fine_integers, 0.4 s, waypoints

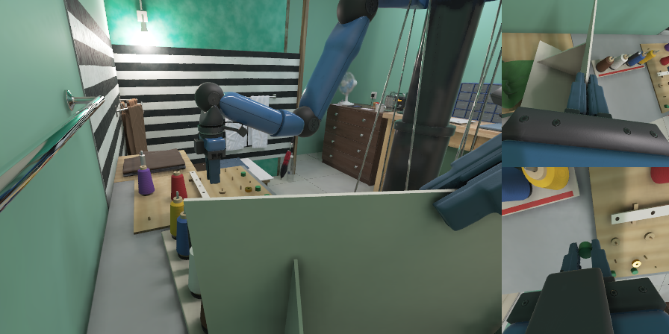R 508 -393 156, -1 0 -100, -41 -91 1, 21. L 710 133 353, 41 -60 -69, -70 -69 18, 7. Base. Camera 937 132 443, -70 -62 -36, -67 74 2
50798,-39314,15562,30662,-6533,-126,2108,71028,13287,35338,23681,-8870,8933,698,0,0,0

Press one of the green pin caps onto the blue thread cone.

61077,-35196,17138,30693,-6544,-14,40,70993,13304,35418,23678,-8875,8931,0,2,-1,-1
